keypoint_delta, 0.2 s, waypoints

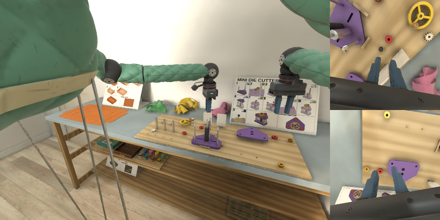R 480 267 620, 0 100 0, -99 0 12, 30. L 225 326 825, 0 100 -1, 2 1 100, 20. Base. Camera 458, -2 36 93, 100 5 0

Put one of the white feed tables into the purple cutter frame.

R500500500 L508506533512500498489500502 B500500500
